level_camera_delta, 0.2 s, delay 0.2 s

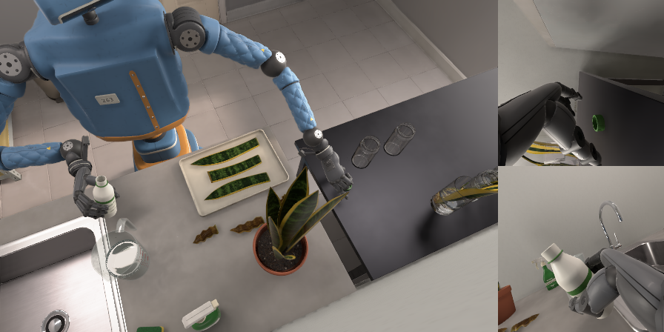R -430 865 334, 85 33 -41, -30 -33 -89, 37, tips 16 17 123, 26 69 125, 6 73 125, -15 76 121. L 351 1086 496, 74 67 -9, -1 15 99, 72, tips 17 13 122, 29 -105 124, 6 -47 87, -13 -42 88. Camera 1134, -1 89 46, 100 1 0

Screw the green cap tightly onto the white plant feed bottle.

R500500500500500500485t503531492i499482495m500489497r500497500 L500500500500500500499t500501500i500500500m500503488r500502479
